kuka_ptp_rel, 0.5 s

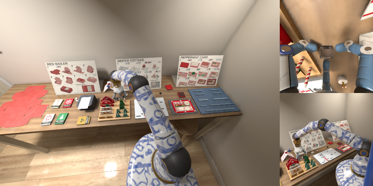R joints -21 60 11 61 -11 60 80, 599 277 16, -1 0 -100, 68 -73 -1, 46, tips 0 -31 133, 27 15 133, -27 15 133. Torso joints 505. Base. Head -5 49. Camera 18 145 726, 65 -6 -76, -9 -100 0

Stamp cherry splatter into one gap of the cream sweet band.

PTP_REL {A1 -0.06, A2 0.44, A3 -0.08, A4 -0.06, A5 -0.02, A6 -0.38, A7 0.02}
GRIP(19.4)
SET_thumb({thumb_x 0.0, thumb_y 6.7, thumb_z -1.4})
SET_index({index_x -7.6, index_y -4.6, index_z -2.8})
SET_middle({middle_x 7.9, middle_y -4.4, middle_z -2.9})
